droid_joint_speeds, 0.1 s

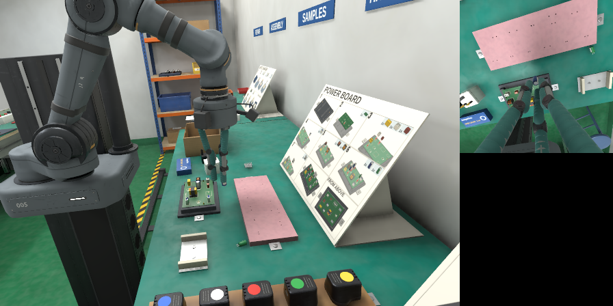R joints -51 -41 19 103 -18 69 135, 143 458 91, -1 -2 -100, 88 47 -2, 16. Torso joints 664. Base. Camera 775 440 396, -93 7 -36, 10 99 -7

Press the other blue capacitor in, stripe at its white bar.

[-0.09, -0.26, -0.33, 0.55, 0.15, 0.01, 0.48, 0.92, 0.000, 0.000, 0.000, 0.00]
